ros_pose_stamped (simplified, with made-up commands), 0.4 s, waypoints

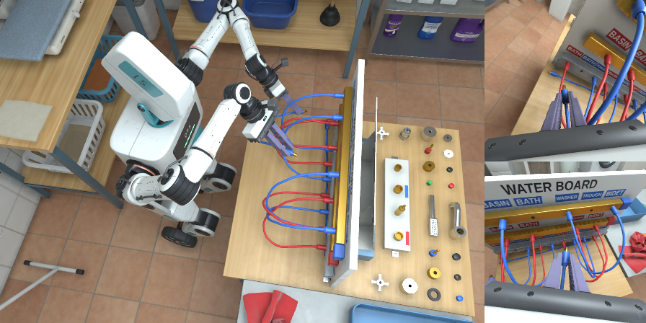R 494 13 1110, 61 -11 -79, -20 -98 -2, 16. L 469 283 930, 65 -8 -75, 48 -73 49, 16. Base. Camera 607 -512 2159, -20 38 -90, 95 31 -8
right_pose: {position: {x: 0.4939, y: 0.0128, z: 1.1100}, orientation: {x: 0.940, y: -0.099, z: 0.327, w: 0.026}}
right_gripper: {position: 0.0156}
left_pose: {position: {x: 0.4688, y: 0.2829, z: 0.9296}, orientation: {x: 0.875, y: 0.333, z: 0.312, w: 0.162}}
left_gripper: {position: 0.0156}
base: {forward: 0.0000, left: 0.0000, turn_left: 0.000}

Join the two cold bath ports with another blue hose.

right_pose: {position: {x: 0.5665, y: 0.0834, z: 1.1077}, orientation: {x: 0.942, y: 0.050, z: 0.333, w: -0.017}}
right_gripper: {position: 0.0000}
left_pose: {position: {x: 0.5058, y: 0.2763, z: 0.9293}, orientation: {x: 0.877, y: 0.197, z: 0.334, w: 0.283}}
left_gripper: {position: 0.0000}
base: {forward: 0.0002, left: 0.0000, turn_left: 0.000}
